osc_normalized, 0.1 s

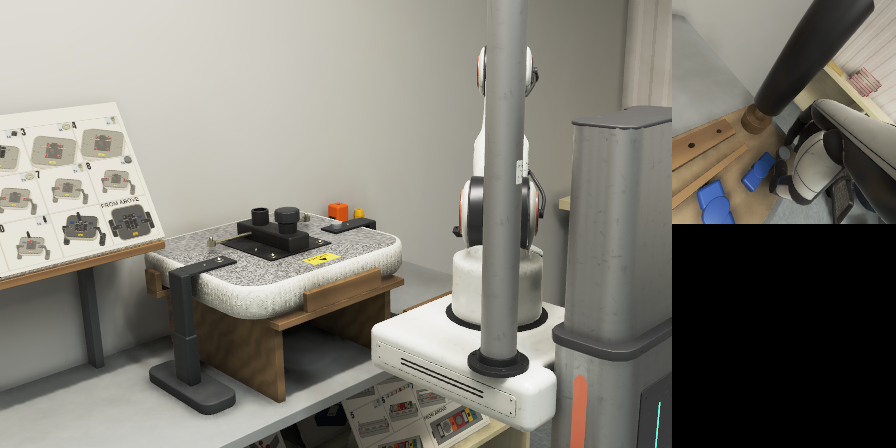R 428 -549 11, 2 -4 -100, 35 -94 5, 17, tips 24 39 154, 24 94 157, 9 61 105, -14 57 94, -30 55 85. Base. Camera -692 1026 748, 72 -64 -27, -67 -74 -3

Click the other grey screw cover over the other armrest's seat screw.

[0.000, 0.000, 0.000, 0.000, 0.000, 0.000, 0.88, 0.000, 0.006, 0.000, 0.000, -0.008, 0.000, 0.000, 0.000, 0.000, 0.000, 0.000, 0.000, 0.000, 0.000, 0.000, 0.000, 0.000, 0.000]
